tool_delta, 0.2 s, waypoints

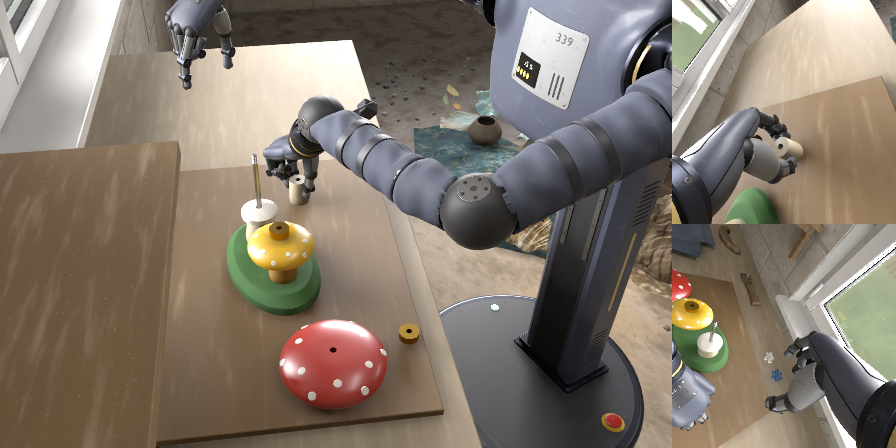R -208 517 1004, 0 100 0, -64 0 -77, 47, tips 15 4 125, 15 90 126, 6 43 74, -10 40 66, -22 39 59. L -74 747 1008, 0 100 1, 57 0 -82, 29, tips 16 -26 123, 23 -70 125, 6 -70 124, -10 -40 65, -21 -39 58. Base. Camera 793, -1 64 77, 100 1 0

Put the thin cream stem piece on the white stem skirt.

R500500500500500500500t500499500i500501500m500500500r500500500l500500500 L500500500500500500481t503472490i499514496m500514495r500500497l501500497 B500500500
